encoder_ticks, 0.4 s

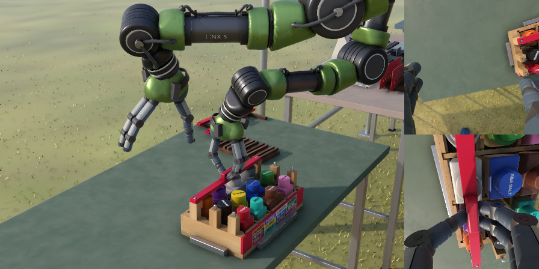R joints -17 8 86 -28 -74 -111, 548 -107 901, 1 17 -99, -69 71 12, 8, tips 0 -12 143, 12 13 146, -12 13 147. L joints -8 61 29 20 -115 32, 737 89 1091, 17 -2 -99, -92 -36 -15, 126, tips 0 75 145, 12 -74 147, -12 -74 147. Torso joints 768. Base. Camera 829 1110 1529, -16 -91 -39, -98 18 -1
1855,2137,3031,1732,1207,784,8,0,-12,143,12,13,146,-12,13,147,1952,2740,2382,2278,739,2413,126,0,75,145,12,-74,147,-12,-74,147,768,0,0,2048

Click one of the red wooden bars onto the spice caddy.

1853,2132,3050,1732,1195,779,0,0,7,135,12,-5,139,-12,-5,139,1951,2728,2408,2280,727,2418,126,0,75,145,12,-74,147,-12,-74,147,769,0,0,2048
